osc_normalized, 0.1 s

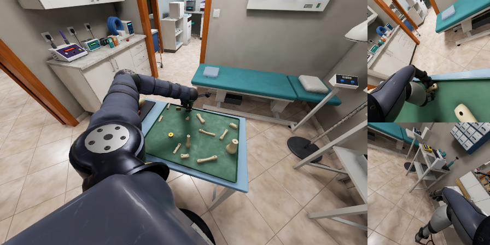R 383 -492 284, 0 0 -100, 99 -17 0, 96, tips 15 -12 123, 21 106 124, 4 106 125, -13 107 122, -28 104 102. L 538 540 20, 1 0 -100, -47 -88 0, 15, tips 15 -32 124, 24 -60 125, 7 -62 126, -10 -40 65, -21 -39 59. Base. Head 51 48. Camera 100 61 592, 43 52 -74, 77 -63 0

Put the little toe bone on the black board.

[0.000, 0.000, 0.000, 0.000, 0.000, 0.000, -1.00, 0.000, 0.000, 0.000, 0.000, 0.000, 0.000, 0.000, 0.000, 0.000, 0.000, 0.000, 0.000, 0.000, 0.000, 0.000, 0.000, 0.000, 0.000, 0.000, 0.000, 0.000, 0.86, 0.000, -0.009, 0.000, -0.001, 0.015, -0.001, 0.000, 0.013, 0.000, 0.000, 0.000, 0.000, 0.000, 0.000, 0.000, 0.000, 0.000, 0.000, 0.000, 0.000]
